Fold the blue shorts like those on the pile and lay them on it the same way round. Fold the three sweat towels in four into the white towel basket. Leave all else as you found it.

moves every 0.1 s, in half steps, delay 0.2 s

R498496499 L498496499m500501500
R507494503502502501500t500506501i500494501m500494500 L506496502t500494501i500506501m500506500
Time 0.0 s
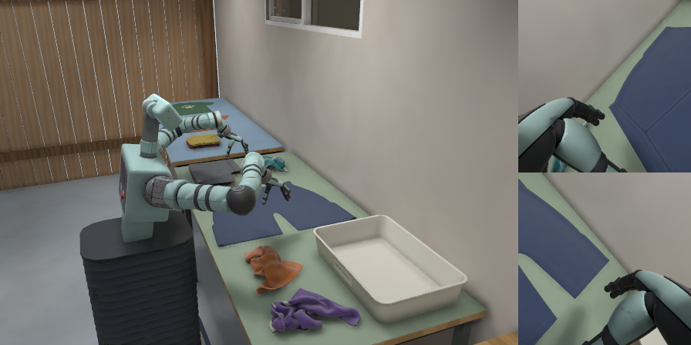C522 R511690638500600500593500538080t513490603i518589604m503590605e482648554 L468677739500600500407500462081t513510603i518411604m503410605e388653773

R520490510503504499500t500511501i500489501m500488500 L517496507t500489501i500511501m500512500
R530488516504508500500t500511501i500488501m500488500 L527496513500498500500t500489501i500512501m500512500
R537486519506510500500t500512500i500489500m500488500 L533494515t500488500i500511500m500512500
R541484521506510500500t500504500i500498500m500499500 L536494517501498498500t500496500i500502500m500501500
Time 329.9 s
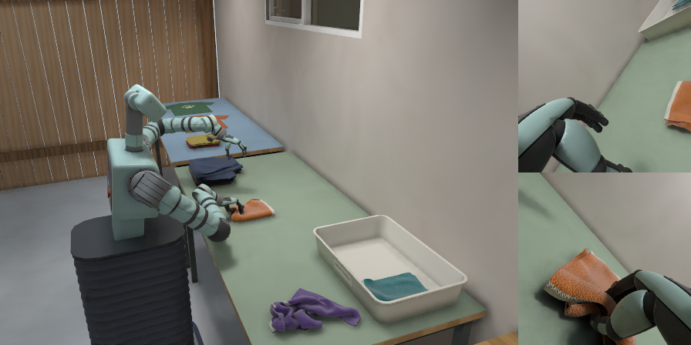C522 R468729683531594513587466535010t512532604i518555605m503555605e457700598 L467678734515599500401515497059t513497605i518425606m504425605e369647759

R501490498
R503480499
R503474499
R503468499501500498500
R503464499
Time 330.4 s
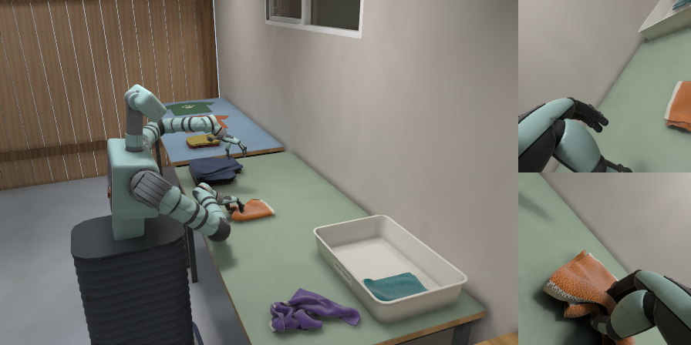C522 R468727683531594513587467535009t512533604i518555605m503555605e457700598 L468678734515599500401515497059t513497605i518425606m504425605e369647759

R504462502
R507460503e511486511
R510458502501500498500e513482510
R514458502
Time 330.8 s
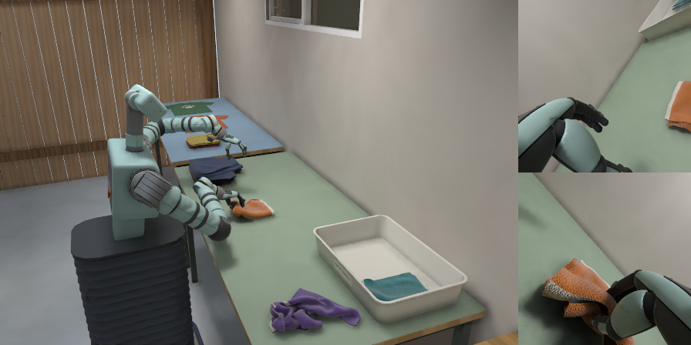C522 R469720684531594513587466535009t513533603i518555605m503555605e457699599 L467678734515599500401515497059t513497605i518425606m504425605e369647759

R517458505
R519456506501500498500
R521456506
R524458505501500498500
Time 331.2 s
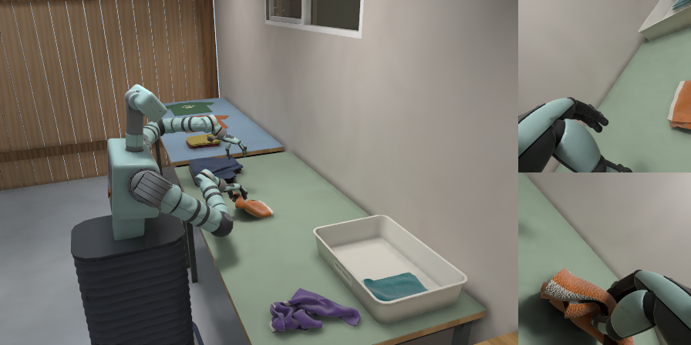C522 R473711685532594513587466535009t513533603i518555605m503555605e459696601 L468678734515599500401515497059t513497605i518425606m504425605e369647759

R524458505i499480492e519472512
R522458505502500496500
R522456505
R522456505502500496500
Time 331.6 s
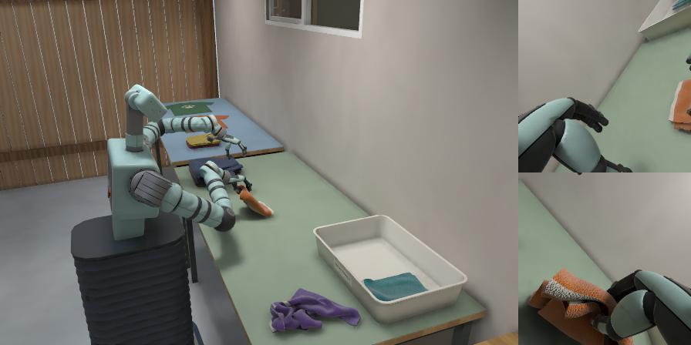C522 R478702687533594513587465535009t512533603i517555605m503555605e462691603 L467678734515599500401515497059t513497605i518425606m504425605e369647759

R520460504502500494500
R520462504
R520462504502500496500e515472506
R518464503502500494500e516472504
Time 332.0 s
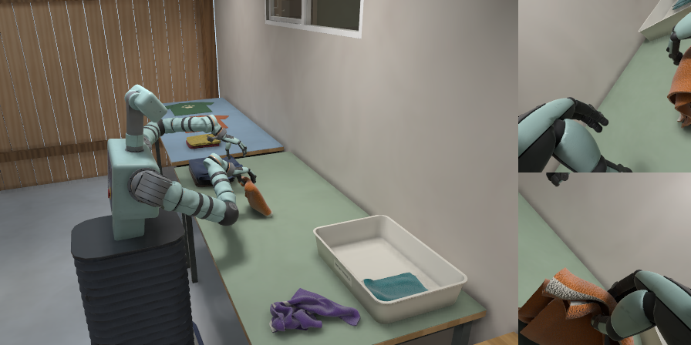C522 R483693689535593514586462535009t512534603i517555605m503555605e465687605 L468678734515599500401515497059t513497605i518425606m504425605e369647759

R517466500e514476503
R517468500502500496500
R517472500
R515476500502500496500
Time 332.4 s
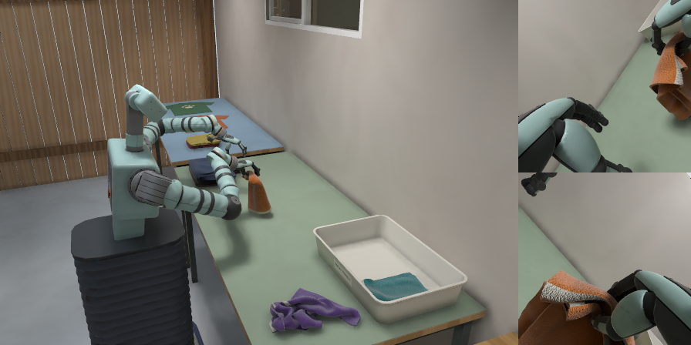C522 R488686690537592515585460535009t512534603i517555605m503555605e468681606 L468678734515599500401515497059t513497605i518425606m504425605e369647759

R511478500
R504484500
hold
hold
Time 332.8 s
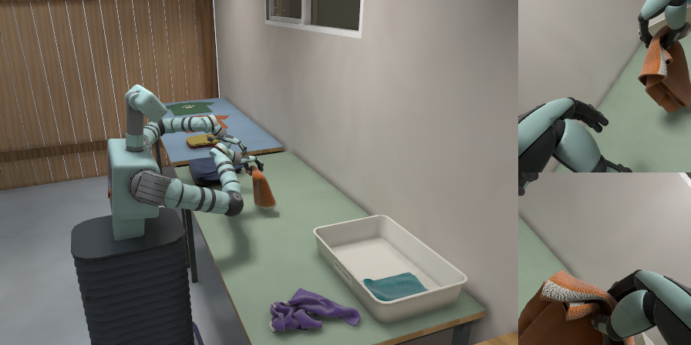C522 R491681691539591515584458534009t512534603i517555605m503555605e469678607 L468678734515599500401515497059t513497605i518425606m504425605e369647759

hold
hold
hold
hold
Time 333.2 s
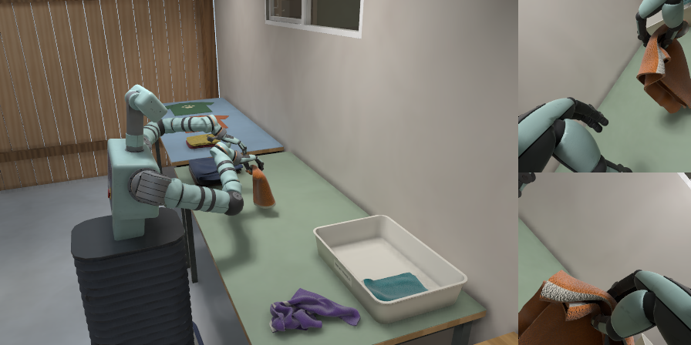C522 R492681691539591515584458534009t512534603i517555605m503555605e469678607 L468678734515599500401515497059t513497605i518425606m504425605e369647759

hold
hold
hold
hold
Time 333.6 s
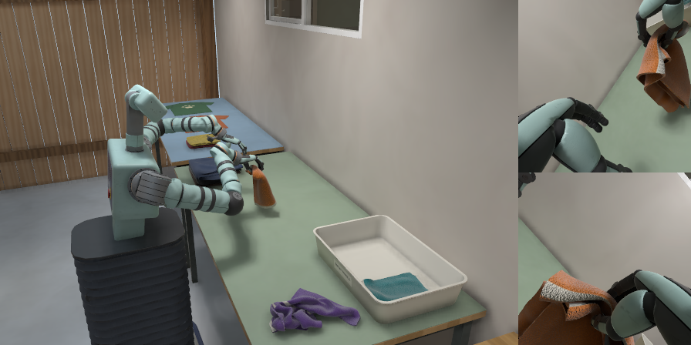C522 R492681691539591516584458534009t512534603i517555605m503555605e469678607 L468678734515599500401515497059t513497605i518425606m504425605e369647759

hold
hold
hold
hold
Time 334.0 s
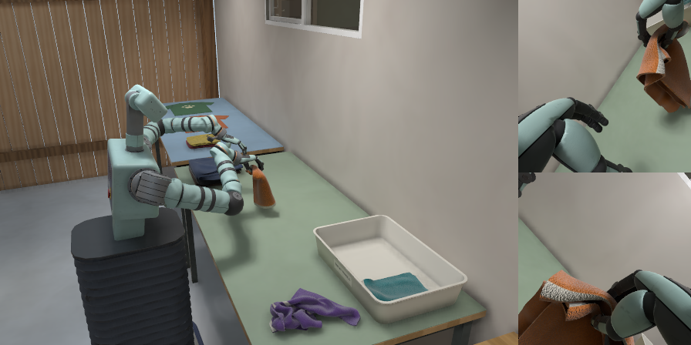C522 R492681691539591515584458534009t512534603i517555605m503555605e469678607 L468678734515599500401515497059t513497605i518425606m504425605e369647759

R509486493503500499500
R521476491
R526470489502500496500
R529466488
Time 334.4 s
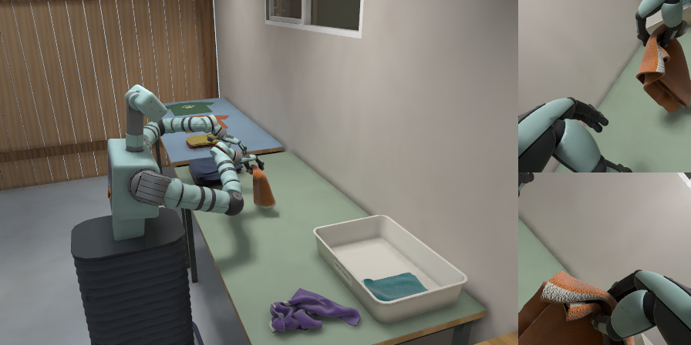C522 R493680691539590516584457534009t512534603i517555605m503555605e470677607 L467678734515599500401515497059t513497605i518425606m504425605e369647759

R531464487502500496500
R534462486e519470486
R537460483503502497500e519468484
R540460482504502495500
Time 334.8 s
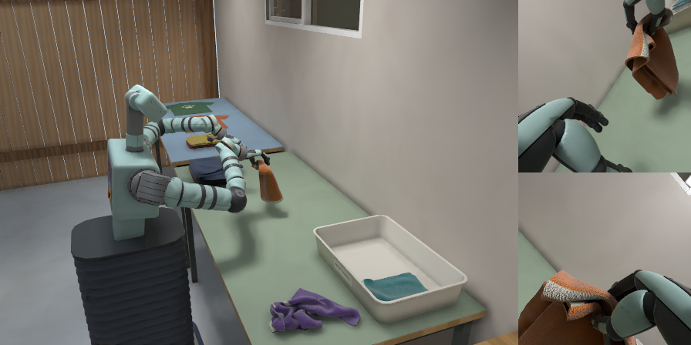C522 R499673689541590517583456534009t512534603i517555605m503556605e473673605 L468678734515599500401515497059t513497605i518425606m504425605e369647759

R541462480502500494500
R544464477
R545464475502500494500
R547466474
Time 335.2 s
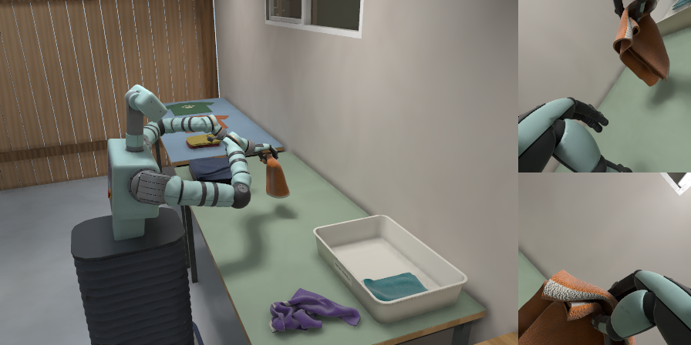C522 R509665686543588518582453533009t512534603i517555605m503556605e477667601 L468678734515599500401515497059t513497605i518425606m504425605e369647759

R548472472502500494500
R549474470502500494500
R550476468504500495500
R548478466504500495500e511480468
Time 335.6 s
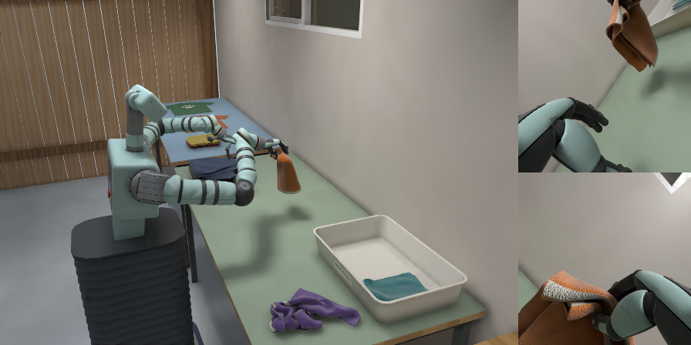C522 R520659681546587519581450532009t512534603i517555605m503556605e480662596 L468678734515599500401515497059t513497605i518425606m504425605e369647759

R549480464502500494500
R550480462502500494500
R550482462502500494500
R551484460502500494500
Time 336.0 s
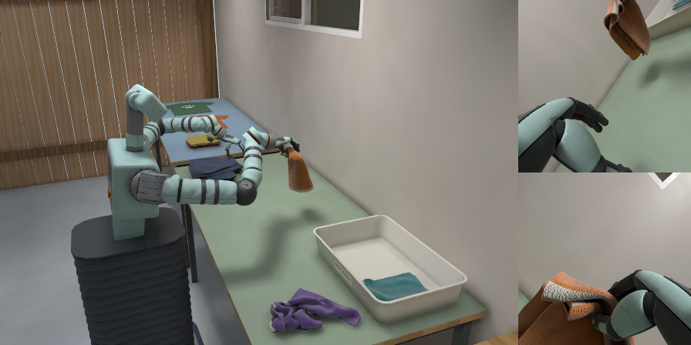C522 R532655674549585520579447531009t512534603i517556605m503556605e482658589 L468678734515599500401515497059t513497605i518425606m504425605e369647759

R549484459502500494500
R549484459502500494500
R548486457502500494500
R545488458
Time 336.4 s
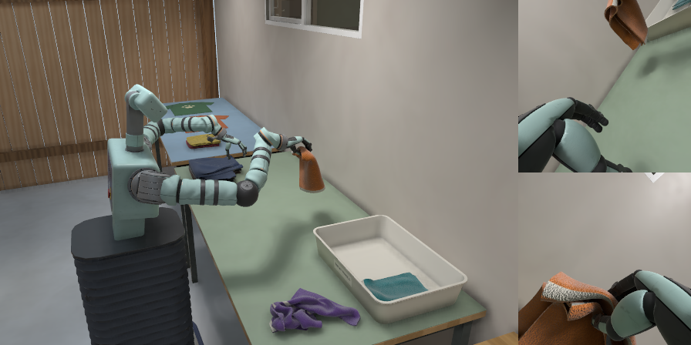C522 R543652666552583521577444531009t512535603i517556605m503556605e484656582 L468678734515599500401515497059t513497605i518425606m504425605e369647759

R544490460502502496500
R543490459502502494500e502486479
R540490460502500494500e502488479
R537492463
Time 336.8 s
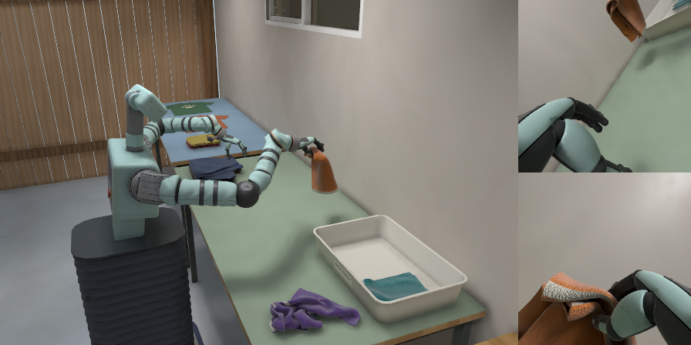C522 R555650658554581522576442530008t512535603i517556605m503556606e484654577 L468678734515599500401515497059t513497605i518425606m504425605e369647759

R534494464502500496500
R531494467502500494500
R528496468
R522496472
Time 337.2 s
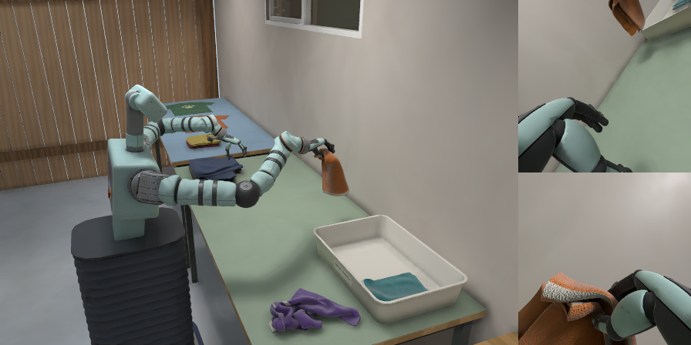C522 R564648650556580523574440530008t512535603i517556605m503556606e485652573 L468678734515599500401515497059t513497605i518425606m504425605e369647759

R511496483
R500496494501500498500
hold
hold
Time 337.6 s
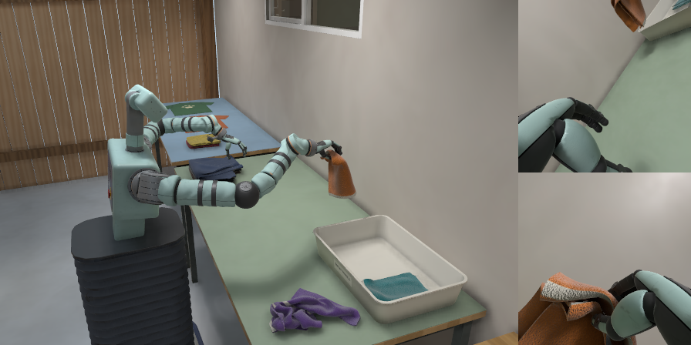C522 R569648645557579523573439529008t512535603i517556605m503556606e485651571 L468678734515599500401515497059t513497605i518425606m504425605e369647759

hold
hold
hold
R496496498
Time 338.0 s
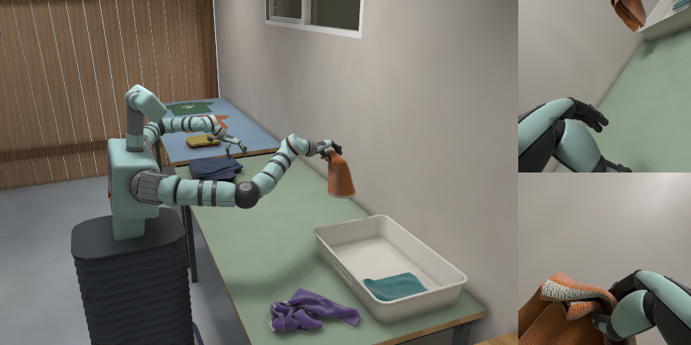C522 R569648645557579523573438529008t512535603i517556606m503556606e485651570 L468678734515599500401515497059t513497605i518425606m504425605e369647759

hold
hold
hold
hold
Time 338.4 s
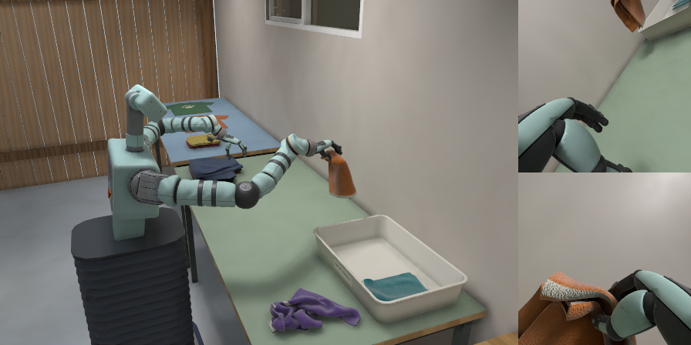C522 R569648645557579523573438529008t512535603i517556606m503556606e485651570 L468678734515599500401515497059t513497605i518425606m504425605e369647759

hold
hold
B500499500
B501491500
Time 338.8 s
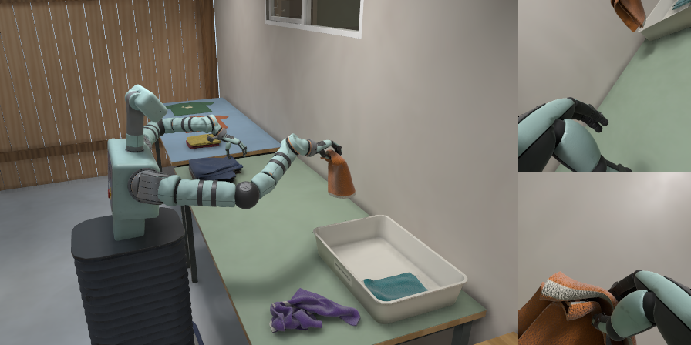C522 R569648645557579523573438529008t512535603i517556606m503556606e485651570 L468678734515599500401515497059t513497605i518425606m504425605e369647759

B501478500
B502465501
B503455501
B504447500
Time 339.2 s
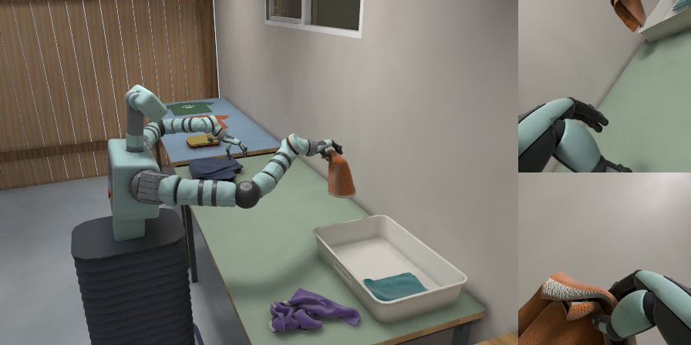C522 R570648643557579523573438530008t512535603i517556606m503556606e487651566 L469679732515599499401515497059t513497605i518425606m504425605e371647755

R500498496 B504442500
B504440501
L497498503500498500500 B503442501
B503447500
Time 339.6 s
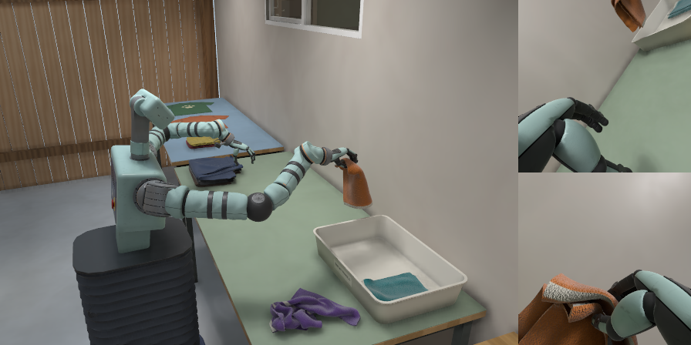C522 R581649620557579524573438529008t512535603i517556606m503556606e497652546 L480678709514599500401514497059t513497605i518425606m504425605e381647735

B503455500
B503465500
B502477500
B501490500
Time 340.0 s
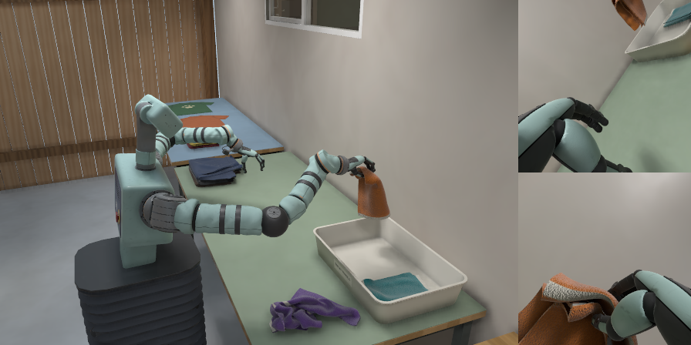C522 R591648598557579524573438529008t512535603i517556606m503556606e507651525 L490678687514599501401514496059t513497605i518425606m504425605e391647713

L492500510
hold
hold
hold
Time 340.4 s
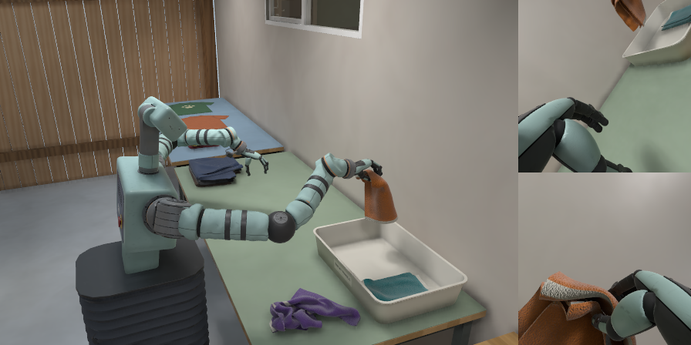C522 R594648594557579524573438529008t512535603i517556606m503556606e510651520 L492678682514599501401514496059t513497605i518425606m504425605e393647708

hold
hold
hold
hold
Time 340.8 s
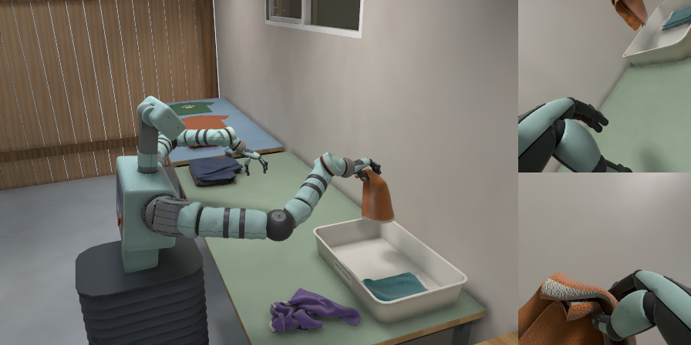C522 R594648594557579524573438529008t512535603i517556606m503556606e510651519 L492678683514599500401514496059t513497605i518425606m504425605e394647708

hold
hold
hold
hold
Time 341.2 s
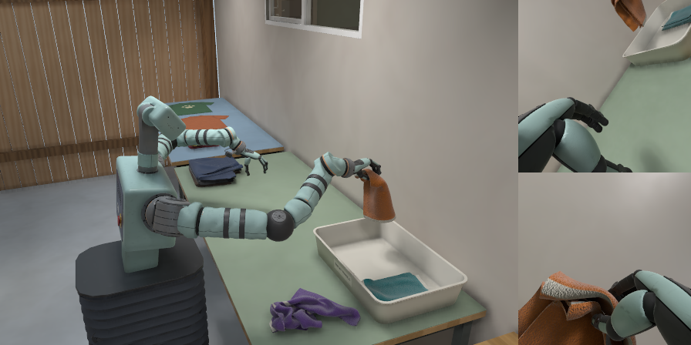C522 R594648594557579524573438530008t512535603i517556606m503556606e510651519 L492678683514599500401514496059t513497605i518425606m504425605e393647708

hold
hold
hold
hold
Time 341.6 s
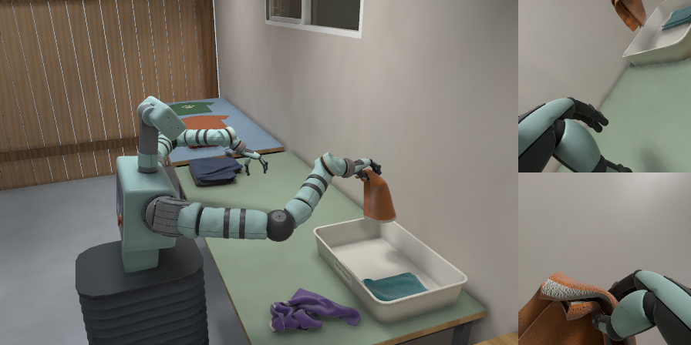C522 R594648594557579524573438530008t512535603i517556606m503556606e510651519 L492678683514599500401514496059t513497605i518425606m504425605e393647708

hold
hold
hold
hold
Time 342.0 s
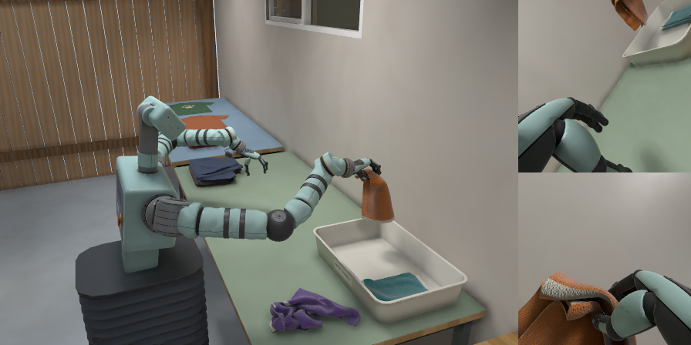C522 R594648594557579524573438530008t512535603i517556606m503556606e510651519 L492678683514599500401514496059t513497605i518425606m504425605e393647708

hold
hold
hold
hold
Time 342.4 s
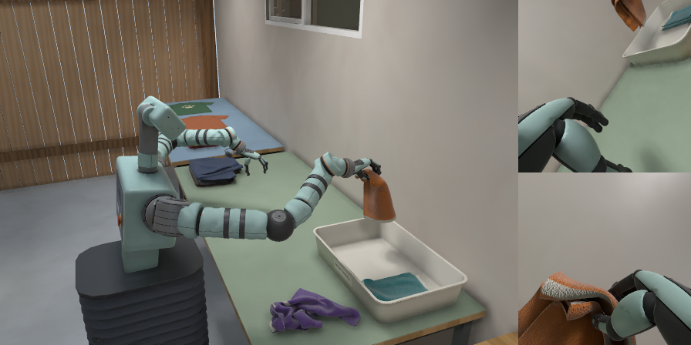C522 R594648594557579524573438530008t512535603i517556606m503556606e510651519 L492678683514599500401514496059t513497605i518425606m504425605e393647708

hold
hold
hold
R504502500
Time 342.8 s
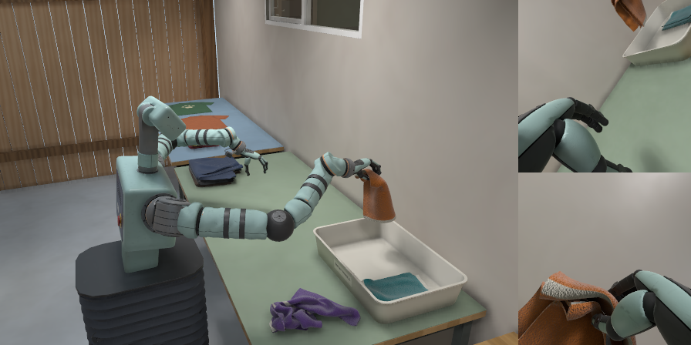C522 R594648594557579524573438530008t512535603i517556606m503556606e510651519 L492678683514599500401514496059t513497605i518425606m504425605e393647708

R513510501
R516514502501500498500
R516514502
R518516503501502498500
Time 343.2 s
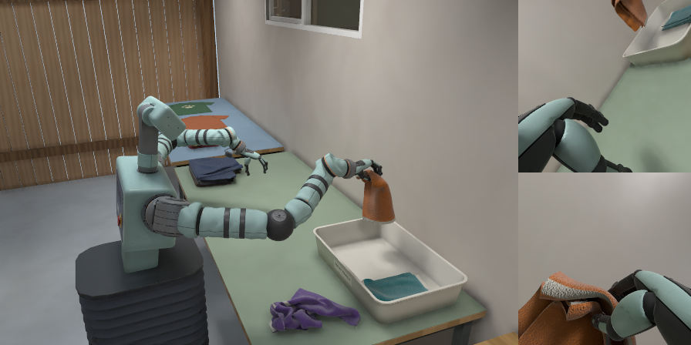C522 R595650595557579524573438530008t512535603i517556606m503556606e510652521 L492678683514599500401514496059t513497605i518425606m504425605e393647708

R518518503502502496500
R518520503
R518522503
R518524503501502498500
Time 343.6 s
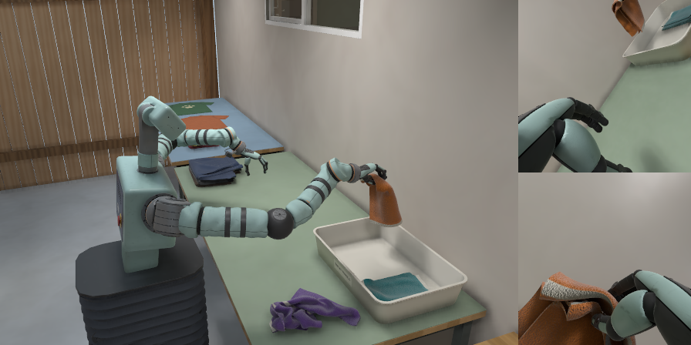C522 R600654596558578523572437529008t512535603i517556606m503556606e510653524 L492678683514599500401514496059t513497605i518425606m504425605e393647708

R516526502
R514528502502502496500
R513528501
R513532501
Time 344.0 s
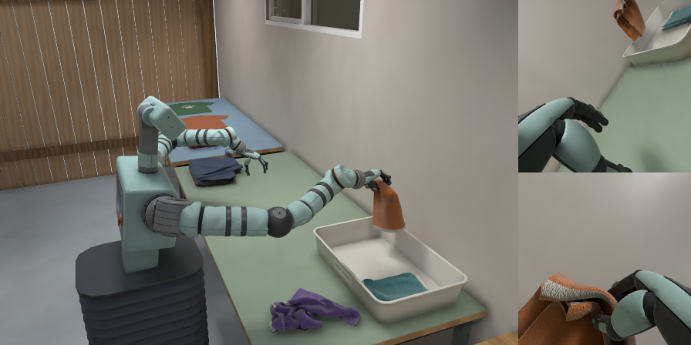C522 R605660597559577523572437528008t512535603i517556606m503556606e509654529 L492678683514599500401514496059t513497605i518425606m504425605e393647708

R511534500
R509536499
R508540501
R506542500
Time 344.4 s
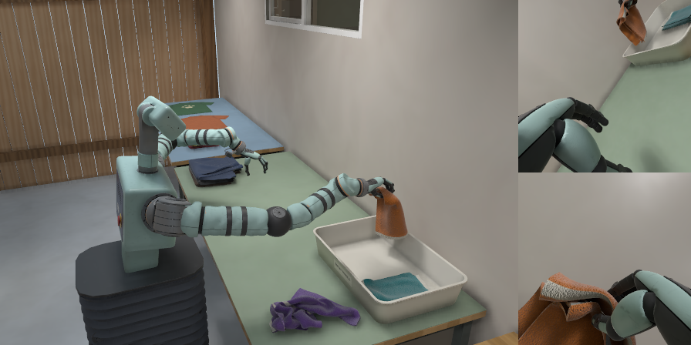C522 R608668598560577523572436527008t512535603i517556606m503556606e508656534 L492678683514599500401514496059t513497605i518425606m504425605e393647708

R504542500
R503542499
R499538497
R493534495498500504500
